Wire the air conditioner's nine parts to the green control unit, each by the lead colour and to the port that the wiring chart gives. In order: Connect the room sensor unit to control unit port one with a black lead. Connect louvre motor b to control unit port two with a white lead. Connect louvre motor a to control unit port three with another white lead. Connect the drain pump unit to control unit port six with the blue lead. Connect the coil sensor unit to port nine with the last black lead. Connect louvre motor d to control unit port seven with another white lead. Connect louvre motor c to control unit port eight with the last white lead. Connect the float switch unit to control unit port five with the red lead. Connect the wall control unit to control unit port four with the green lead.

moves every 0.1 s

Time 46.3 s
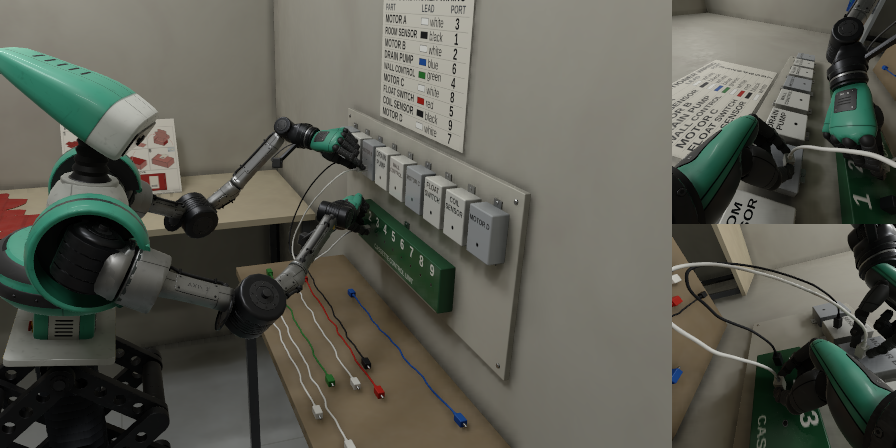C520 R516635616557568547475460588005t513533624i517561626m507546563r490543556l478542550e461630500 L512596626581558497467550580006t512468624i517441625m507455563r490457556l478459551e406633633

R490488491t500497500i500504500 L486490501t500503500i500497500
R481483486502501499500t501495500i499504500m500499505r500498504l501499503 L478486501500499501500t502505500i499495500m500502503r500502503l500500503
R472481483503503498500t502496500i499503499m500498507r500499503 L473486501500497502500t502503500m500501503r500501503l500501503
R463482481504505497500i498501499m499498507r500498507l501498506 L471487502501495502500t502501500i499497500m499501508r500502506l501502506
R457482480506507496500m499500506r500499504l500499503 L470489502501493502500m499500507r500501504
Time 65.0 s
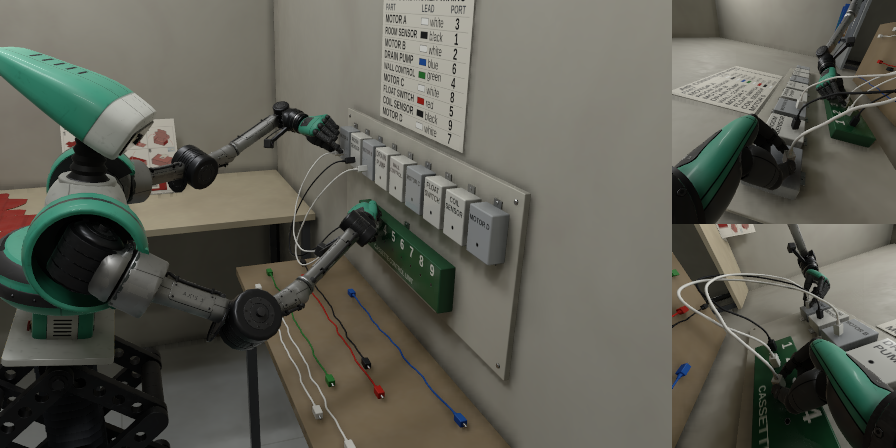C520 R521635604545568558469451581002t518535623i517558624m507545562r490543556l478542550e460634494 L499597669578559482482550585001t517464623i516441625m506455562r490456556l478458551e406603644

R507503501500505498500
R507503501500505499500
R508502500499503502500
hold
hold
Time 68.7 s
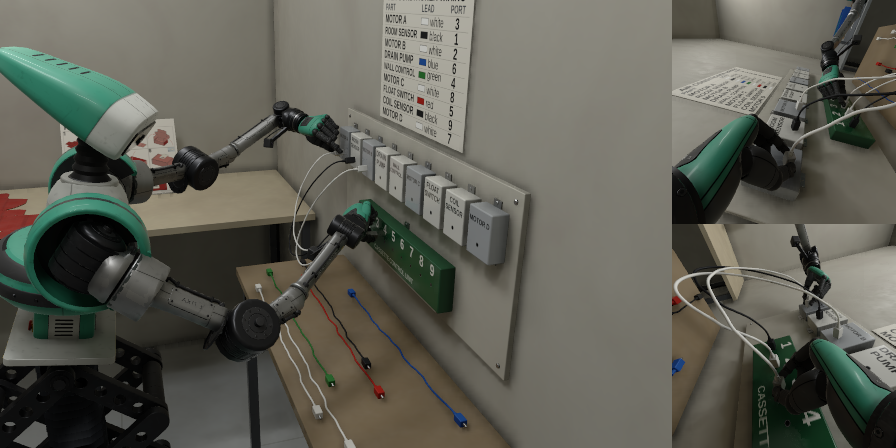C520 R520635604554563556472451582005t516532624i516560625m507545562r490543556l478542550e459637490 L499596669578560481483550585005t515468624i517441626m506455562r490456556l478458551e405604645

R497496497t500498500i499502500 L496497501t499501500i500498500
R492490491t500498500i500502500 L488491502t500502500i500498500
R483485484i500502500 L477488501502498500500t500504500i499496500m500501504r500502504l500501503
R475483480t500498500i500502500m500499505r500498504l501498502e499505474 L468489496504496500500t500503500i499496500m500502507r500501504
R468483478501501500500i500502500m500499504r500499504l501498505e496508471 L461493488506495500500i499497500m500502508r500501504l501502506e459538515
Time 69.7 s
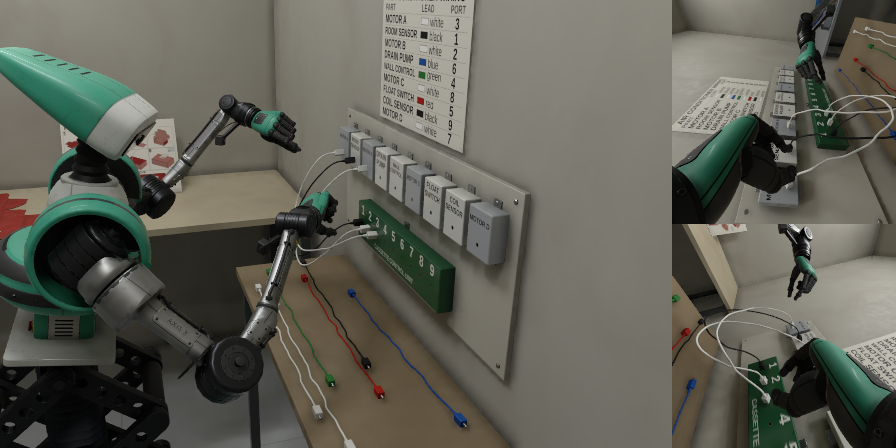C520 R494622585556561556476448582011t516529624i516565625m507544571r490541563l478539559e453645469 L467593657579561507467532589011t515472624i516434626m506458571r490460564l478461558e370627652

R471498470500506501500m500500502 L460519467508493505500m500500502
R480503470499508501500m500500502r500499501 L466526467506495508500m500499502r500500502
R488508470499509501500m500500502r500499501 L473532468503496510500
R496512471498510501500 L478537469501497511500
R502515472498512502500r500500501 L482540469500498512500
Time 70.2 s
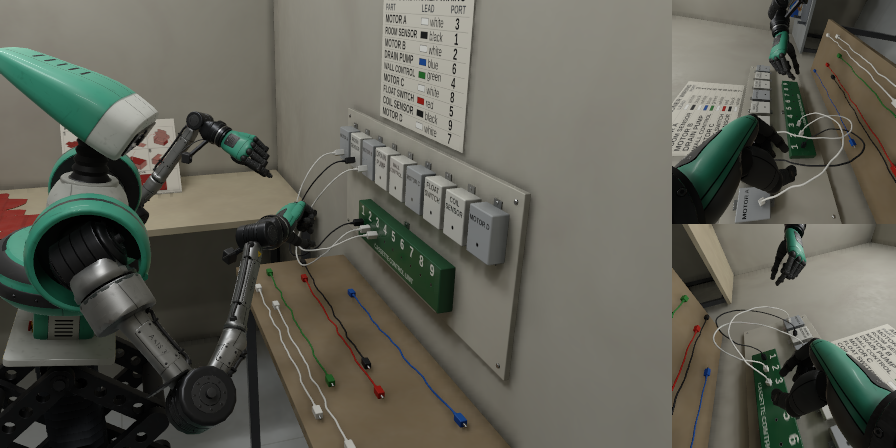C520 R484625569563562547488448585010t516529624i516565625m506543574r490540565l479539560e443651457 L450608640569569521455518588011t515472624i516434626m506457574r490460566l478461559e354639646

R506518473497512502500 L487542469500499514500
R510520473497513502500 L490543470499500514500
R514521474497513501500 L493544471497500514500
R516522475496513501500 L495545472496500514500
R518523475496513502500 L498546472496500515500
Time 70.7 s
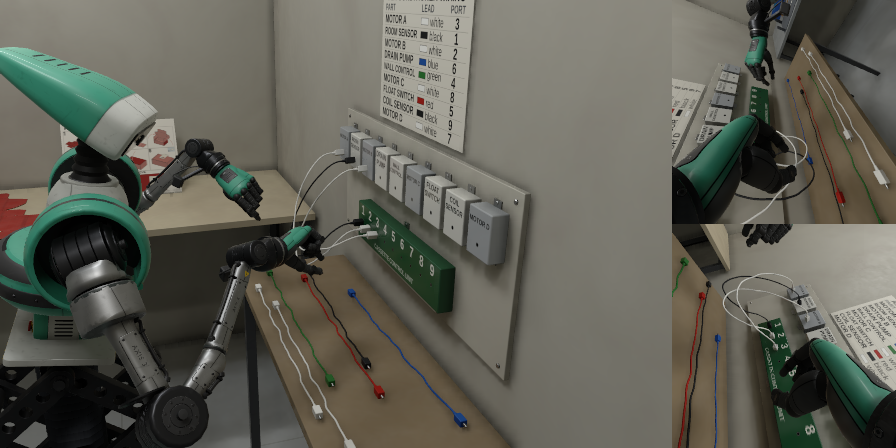C520 R490635555570566529509452587011t516529624i516565625m506543574r490540566l479539560e433654449 L445632625550584519451509587011t515472624i516434626m506457574r490460566l478461559e347644641

R521524474496514502500 L499547473497499514500
R524525472496516502500 L500546473497497513500
R527525470495517502500 L502545473497495512500
R530525468494518503500 L504543475498493510500e504506495
R532525467494518503500 L507540477499490508500e506510493
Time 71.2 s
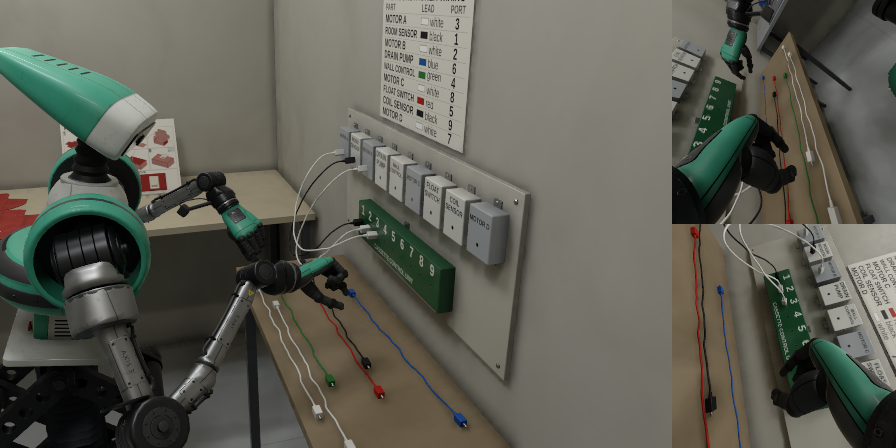C520 R503648539571570503535460585011t516529624i516565625m506543574r490540566l479539560e426657448 L445656611528595517444501583011t515472624i516434626m506457574r490460566l478461559e346645640

R534524467494518504500 L509533481500487505500e507512491
R534522467493518504500 L511527485502485502500
R534518469493517503500 L512521489504483500500
R533516471494516503500 L513514492504482498500
R531513474495514503500 L514508496505482496500
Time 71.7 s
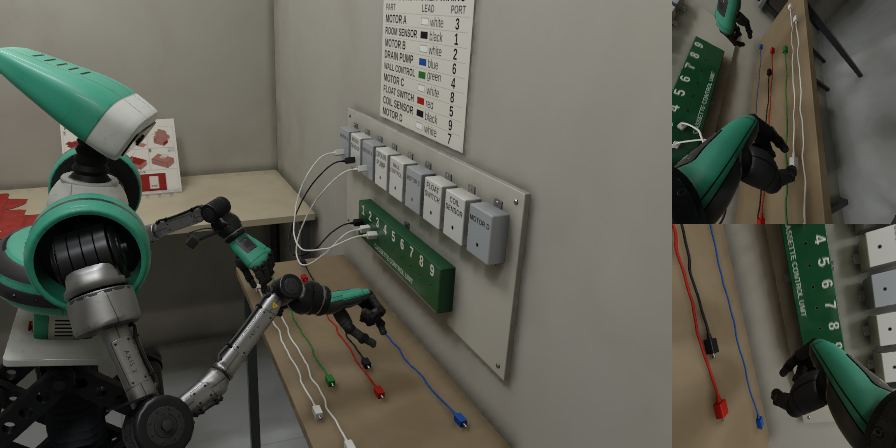C520 R519658522564573477560471575011t516529624i516565625m506543574r490540566l479539560e428658452 L450670605518595526425496566011t515472624i516434626m506457574r490460566l478461559e351651635

R529511477495513504500 L514504498506482495500
R527509479495512503500 L514502500506483495500
R526509480495511503500 L515500501506483495500
R526509481495510503500 L516501503506483496500
R526509481495510503500 L518500503507483496500
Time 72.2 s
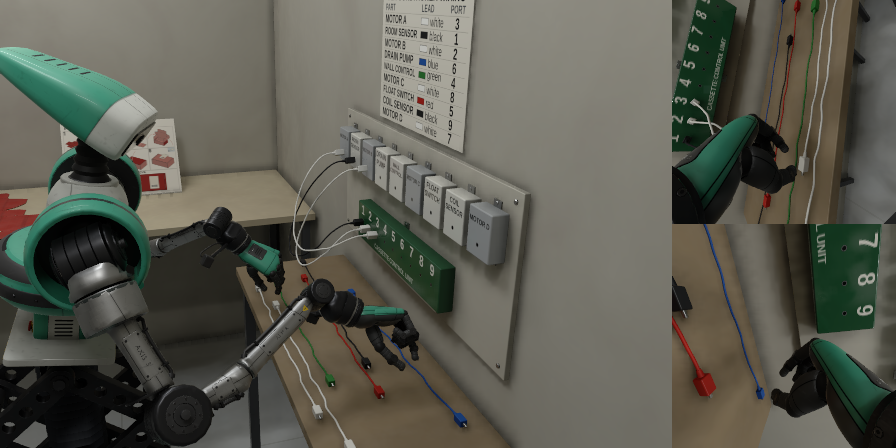C520 R535665509551574456578483560011t516529624i516565625m506543574r490540566l479539560e435657458 L458671605514590541407498536011t515472624i516434626m506457574r490460566l478461559e359658627

R525509481496510503500 L520501504507483496500
R524509482496510503500 L522501505507483496500
R523508483496510503500 L525501507507482497500
R522508485496510502500 L528502509507482498500
R521509486496509502500 L533503511507483498500
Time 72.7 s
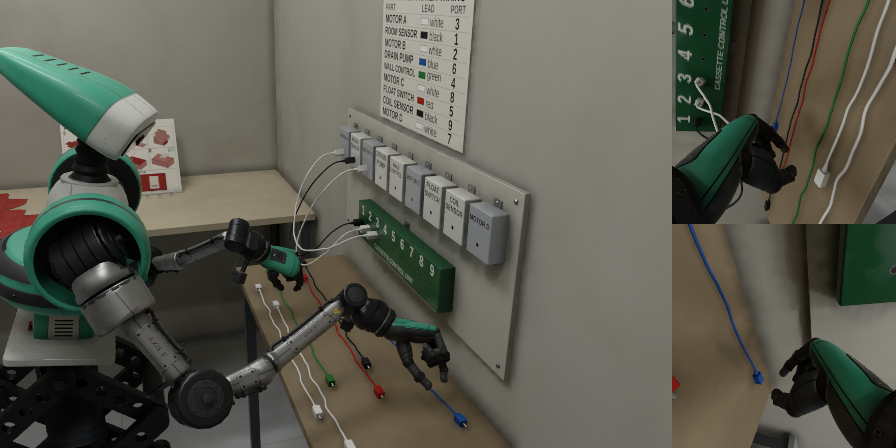C520 R547669499537572442589491545011t516529624i516565625m506543574r490540566l479539560e443654465 L470672609503584555400500505011t515472624i516435626m506457574r490460566l478461559e374663618

R519509488497508503500 L539503514508483499500
R517508491497507503500 L545503517508484500500
R514508494498506502500 L549504519507485501500
R511508497498505502500 L550505520507486501500e550477491
R508506498499504502500 L547505520506488502500e548472494
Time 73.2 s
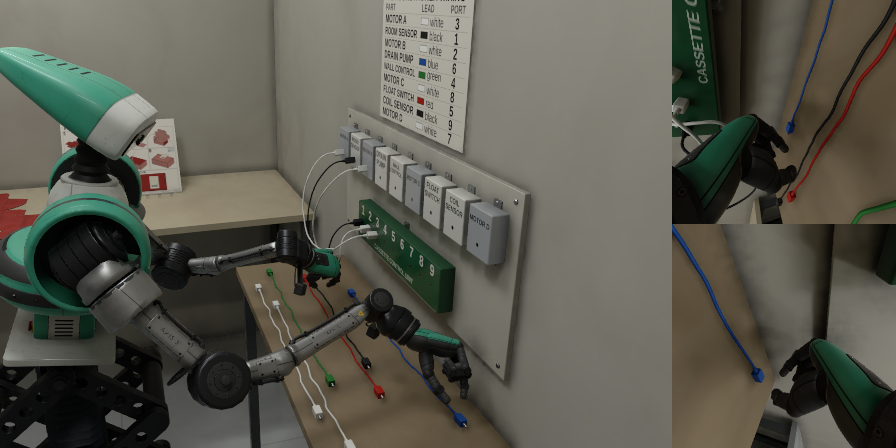C520 R555674494525571434594498534011t516529624i516565625m506543574r490540566l479539560e449650473 L492674618485576563403501476011t515472624i516435626m506457574r490460566l478461559e398657610

R506504500499503501500 L540504519505490501500e540474492
R504504500 L531504515503493501500
R503502500500501500500 L523502511502495500500
R502501500500501501500 L518501508501497500500
R502501500 L515502507501497500500
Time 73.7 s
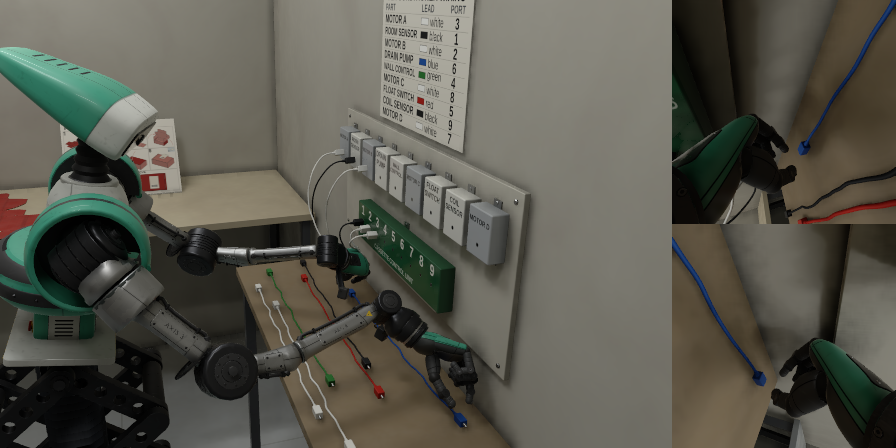C520 R557676494522571433595499531011t516529624i516565625m506543574r490540566l479539560e451648476 L506675625475571565407501463011t515472624i516435626m506457574r490460566l478461559e414646605

R502502500499501501500 L513502506501497501500
hold
L502500501
hold
hold
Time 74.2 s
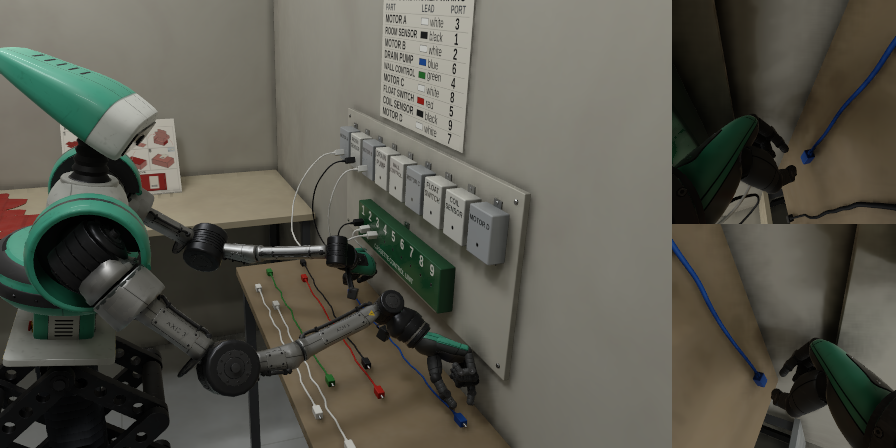C520 R558676494521571432595501530011t516529624i516565625m506543574r490540566l479539560e452647477 L510675627472571565408500461011t515472624i516435626m506457574r490460566l478461559e418643602

hold
hold
R500500500
hold
hold
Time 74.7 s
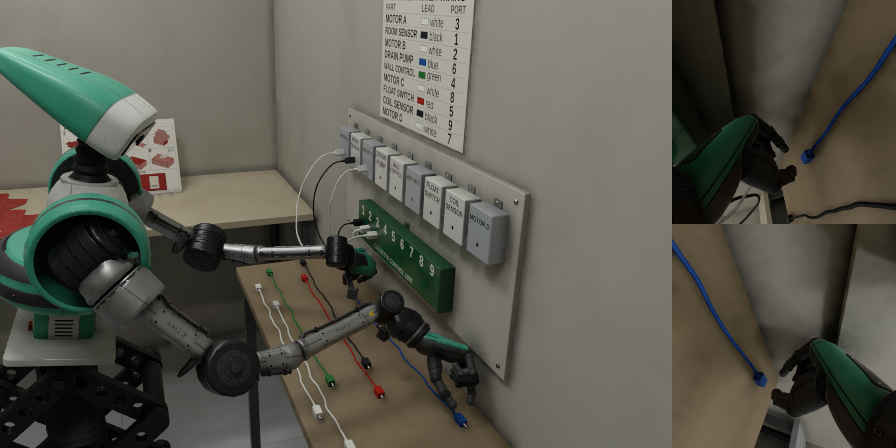C520 R558677494521571432595501530011t516529624i516565625m506543574r490540566l479539560e452647477 L510675627473571565408500461011t515472624i516435626m506457574r490460566l478461559e418643603

R499507501501495500500 L499507501501504500500
R498513501501491500500 L498513502501508500500
R498516500500492500500 L498516502500507500500
R500515501 L499516502r500499500
R500515500 L500515501
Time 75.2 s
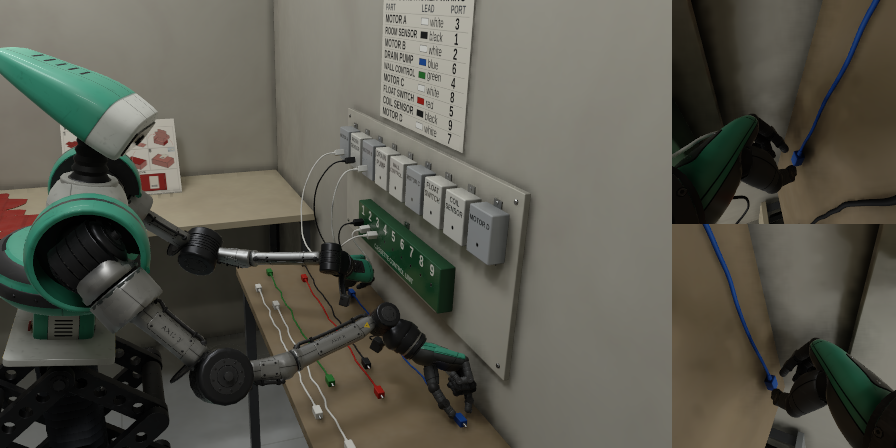C520 R557682494527571435592501539011t516529624i516565625m506543574r490540566l479539560e449650474 L510681628478570568405501468011t515472624i516435626m506457574r490460566l478461559e414647605

R500512500 L500512500
R499506500 L500506499
hold
R500501500t500502500i500498500
Rt501506499i501493498m500500498r500500498l500500498
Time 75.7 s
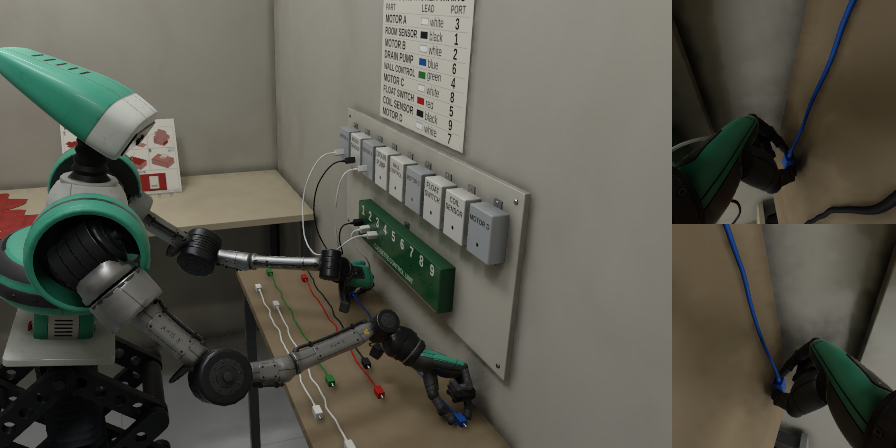C520 R557685494527571435592500539011t515529624i515566625m506543574r490540566l479539560e449650474 L510684628478570568405501468011t515472624i515434626m507457574r490459566l478461559e414647604

Rt501511498i501489497m500500497r500500497
Rt501514496i502485496m500500497r500500497l501500497 Lt500497501i500505500
R500501500t502520492i503480492m500500497r500500497 Lt500496501i500506500
Rt503523490i504477490m500500497r500500497l501500498 Lt500495500i500506499
Rt504524490i505476489m500500497r500500497l500500498 Lt501496499i501506499
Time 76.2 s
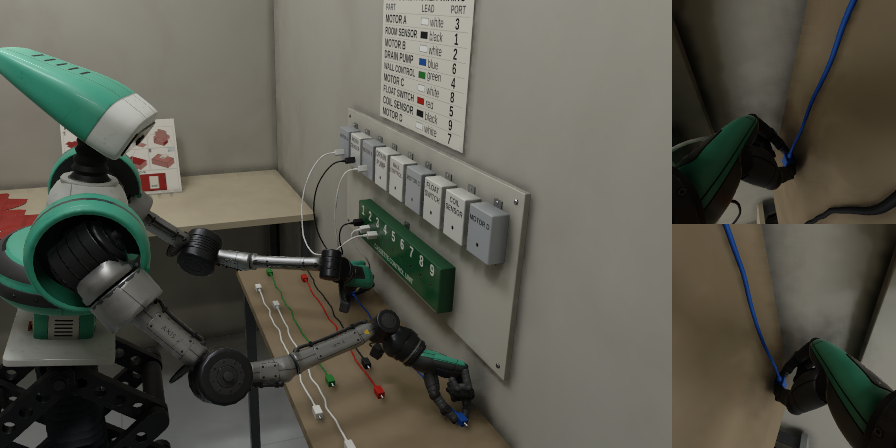C520 R557685494527571435592500539001t515536623i516560624m506543569r490540562l479539556e449650474 L510684628478570568405501468006t514469625i515438626m507457574r490459566l478461559e414647604

Rm500500497r500500497l500500498 Lt502486495i503516495m500500498r500500498l501500499
Ri503475489m500500497l500500498 Lt502484495i503517494m500500497r500500497l501500497
Rt503520492i504479491m500500497r500501497l500501498 Lm500500497r500500497
Rt504523490i505477489m500500497l500501498 Lt502484495i503517494m500500497r500500497l501500497
Rt504524490i505476489m500501498l500501498 Lt502483494i503518493m500500497r500500497
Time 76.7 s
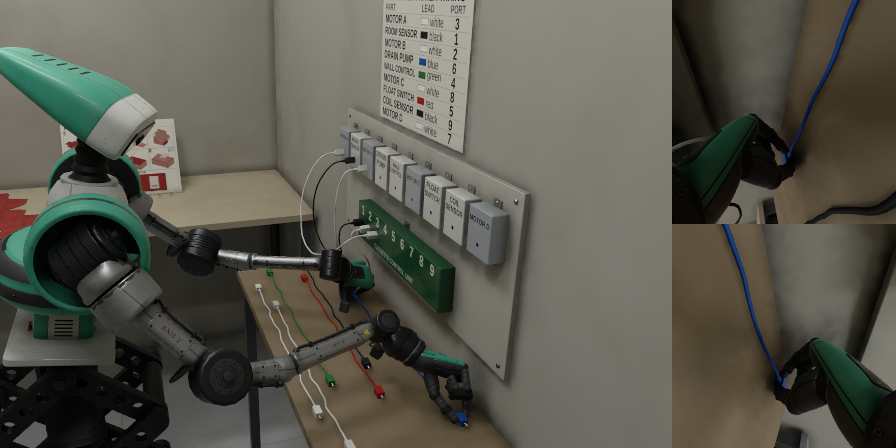C520 R557685494527571435592500539001t515535623i516559624m506544565r490541558l479540553e449650474 L510684628478570568405501468002t515466624i516441625m507457571r490460563l479460556e414647604

Rm500501498r499501499 Lt502485495i503517494m500500497r500500497l500500498
Rm500501499l500501499 Lt501487496i502515495m500500497r500500497l500500498
Lt501488496i502513495m500500497l500500498
Rr500501499 Lt501489497i502512496m500500497r500499497l500499498
Lt501491498i502511497m500500497l500499498
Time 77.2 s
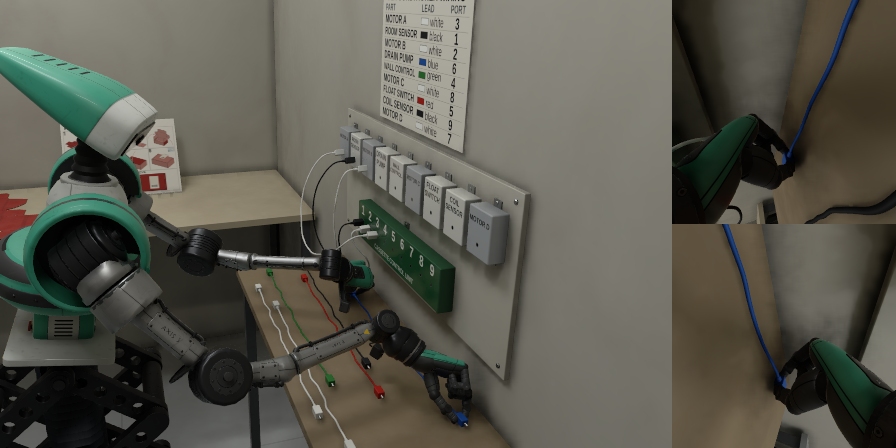C520 R557685494527571435592500539002t515535623i516559624m507545563r490542557l478542551e449650474 L510684628478570568405501468002t515466624i516441625m507456566r490460559l479460553e414647604

R499495500 L499495500501500496500t502483494i503518493m500499498l500499499
R499485500 L497487500504500490500t503473488i505528487r499499499
R498476499500499499500t504520492i504480492r500501499 L494479499506500485500t503474490i505525489m500499499l500499499
R495471498t502512496i502488496m500501499l500500499 L488476496506500482500t503478491i504523490r500499499
R489473497501497500500t502508498i501491497 L476478492505500483500t504475490i505525488r500499499
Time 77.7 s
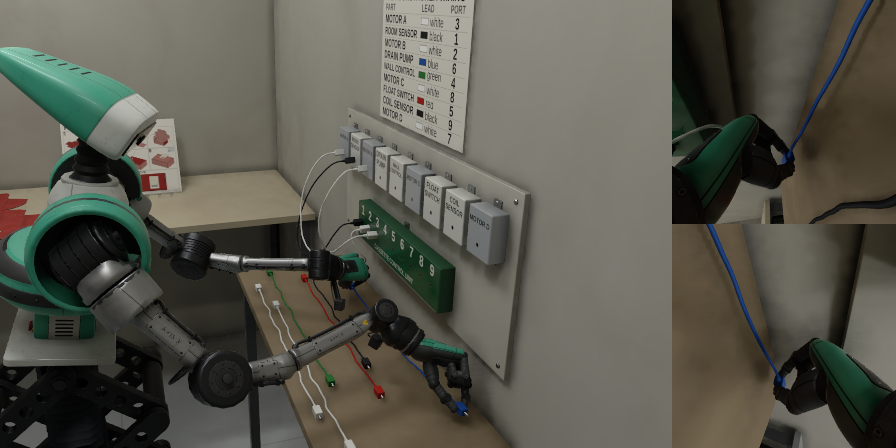C520 R556678494528571435592500540002t515535623i518559624m507545563r490543556l478542551e449650472 L508677627492569572407521469002t514466624i516442626m507455563r490458557l478458551e407652608

R484476497502495500500 L463481488505500485500t504472488i505528486
R479481496503493499500t502511497i501489497 L453486485504500488500t504471487i504530485r500499499e460518517
R477485496504493499500t502514495i502487495m500499501 L448490483503499491500e460514515
R476487495504492499500t502517494i503484494 L447492482503499494500e462512511
R476488496503492500500t502520492i503481492 L448493481502499495500e464510508
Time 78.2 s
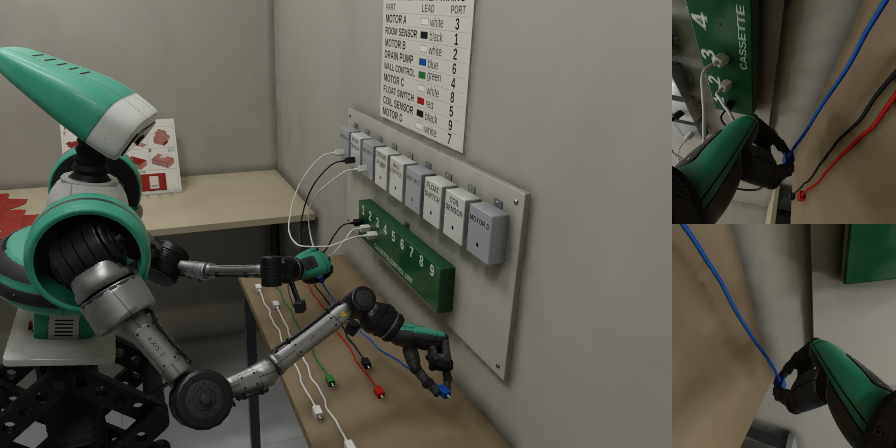C520 R546668493537574443586496550002t515534623i516559624m507545563r490543555l478542550e442653460 L486670619506564577414542472002t514465624i517442626m507455563r490457556l478458551e387660616

R477487498504491500500t503522491i504479491 L448494478502499495500e467508506
R479483501505490499500t503525489i504477489 L450492476502499495500
R481478504505489499500i504476489 L453490472503499495500
R483474507505488500500t504525490i501474488 L456489468503498495500e477510486
R486469511506487500500t506524490 L461487463503498494500e475516470
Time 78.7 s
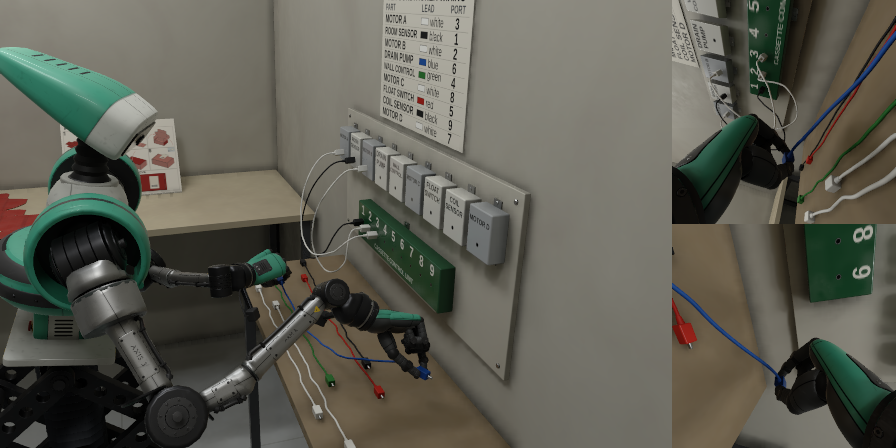C520 R536658494547577457575490565001t513536623i517559625m507545563r490543555l478542550e435653449 L461665606513560579419552474002t513465624i517442626m507455563r490457556l478458551e371664616

R489465515507486500500 L466484459503499494500e472518456
R491463519507485499500t507526489i505475488 L475478459503501494500e479515456
R490463524508483499500 L485470461503504495500e487509460
R489469529508483498500t505522491i504479490 L499463467503509497500e501505472
R488474531508484498500t504525490i504476489 L511457473503513499500e519501489
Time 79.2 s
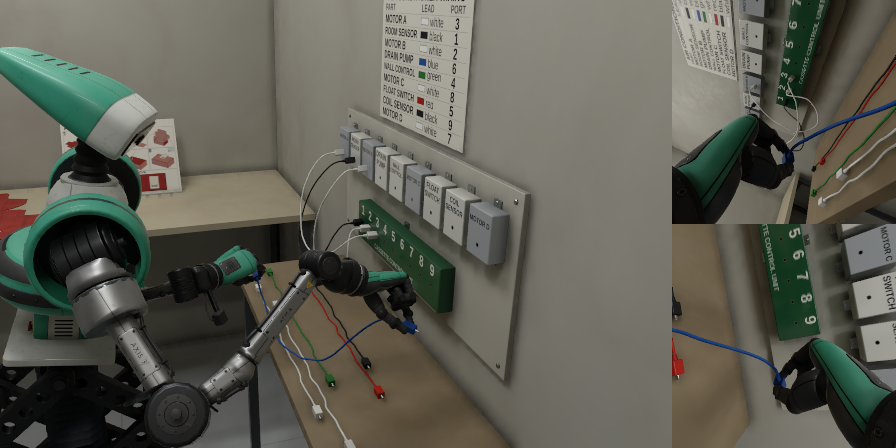C520 R531640506558580482554479582002t516535623i516559625m507545563r490543555l478542550e438649447 L451652585523555580423560481002t513465624i517442626m507455563r490457556l478458551e363671596

R487482531507485498500t504526489i504475488 L520455481503516500500e529499499
R487486531507486497500 L525454486503517500500e530497500
R486491530507487497500 L528455490502518501500e530496499
R486493528506488497500t504518494i501482493 L530455493502519502500e538491507
R487494527505489497500t504510497i500490496m500501499 L531456495502519502500e549483522
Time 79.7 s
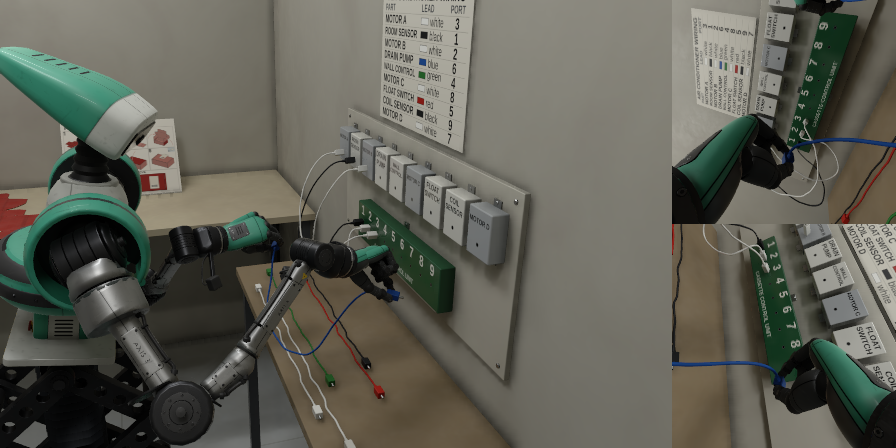C520 R524633523563577506531467589002t515535623i517559625m507545563r490543555l478542550e439650449 L465629578545552572420559508001t513465624i517442626m507455563r490457556l478458551e380669596

R488496527505490498500 L533457497502519502500e554474533
R488497527506490498500 L534458499501520502500e549470533
R488498526505490497500t501512497 L534458500501520502500e540470525
R489498525505490497500 L533459501501520502500e531474516
R490498525505490497500 L533461502501519502500e527472517
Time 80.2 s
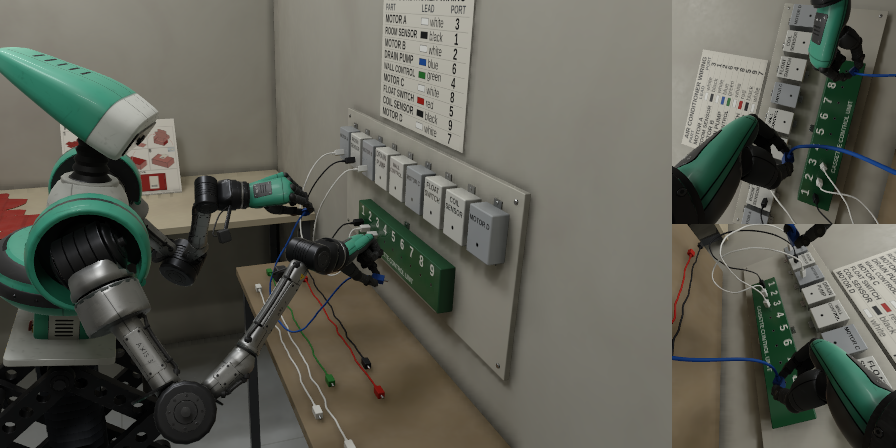C520 R518632538564573524513458590003t517534624i516559624m507546562r490543555l478542550e439652453 L483607577565552555425555536001t512465624i517442626m507455563r490457556l478458551e403655609

R491499525505490498500 L533464504501519502500e523472518
R493499525505491497500 L533465506501519502500
R494500525505491497500 L532469508501520502500t508471488
R496500524505491497500t500512496m500499501 L531472510500520502500
R499500523504491498500 L529477514500519502500
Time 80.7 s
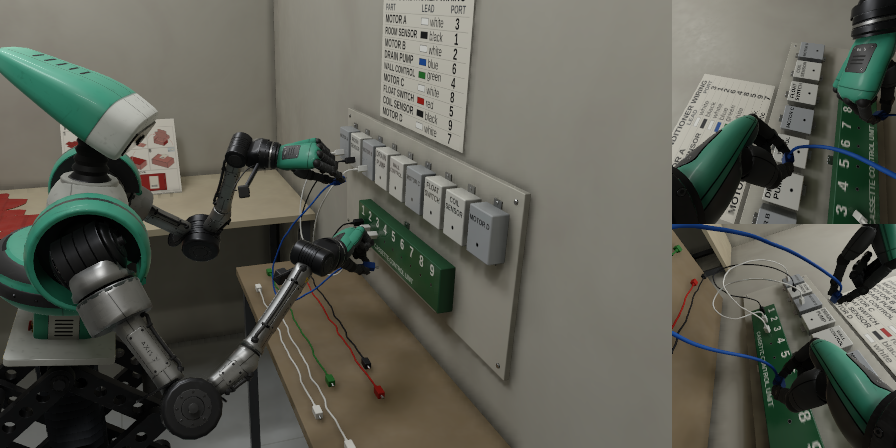C520 R514632550562568539498451587003t517534624i516559624m507546562r490543555l478542550e440654458 L498591578576554535437550559002t513465624i517442626m507455563r490457556l478458551e413641617

R503501522504491498500 L527483519499519502500
R508503521504491498500 L524494525499519502500
R513505520505492497500 L521504531498519502500
R517505517504493498500 L517512535498518502500
R519505513503494498500t500513495i502488496 L513517536497516503500
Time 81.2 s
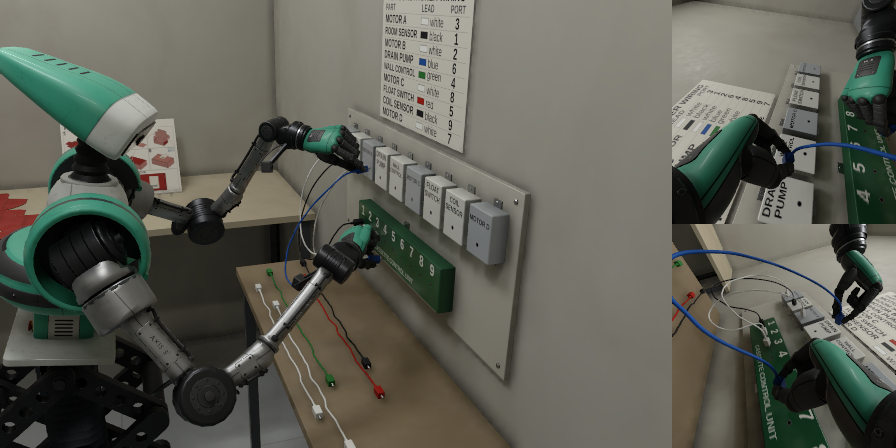C520 R518633562558562553483445582003t516534624i516559624m507545563r490543555l478542550e444652465 L511588588581558508458548577002t513465624i517442626m507455563r490457556l478458551e413634625

R517504510502496498500t500511496i502489497 L509518532498512502500
R514504508502497499500t500514495i502486495l500500501 L506515524498509502500
R511503505502498499500t501511496i502489496 L504512518499507501500
R509502504501498499500 L503509514499506501500t506478492i503521491m500500499
R506501502l501500500 L502507510500504501500t505486495i501514495
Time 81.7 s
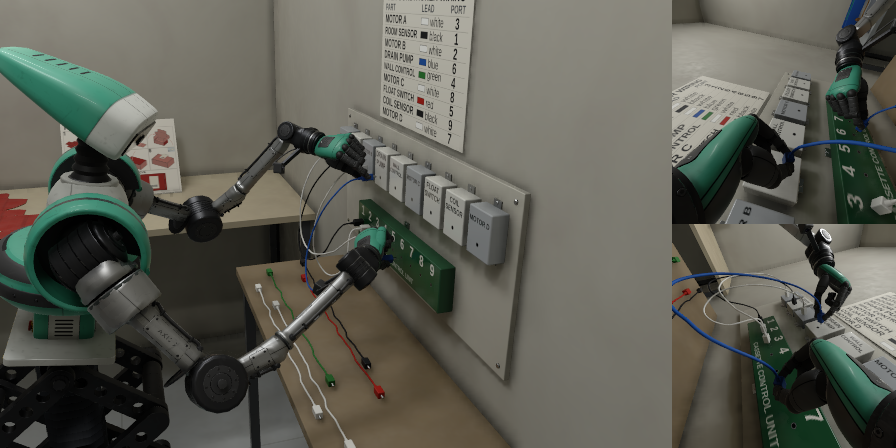C520 R526635567555559560476443578003t515534624i517559625m507545563r490543555l478542551e448650471 L515596602579561490472550582002t513466624i516442625m507455563r490457556l478458551e410633628

hold
Lt503485495
Lt501485495
hold
hold
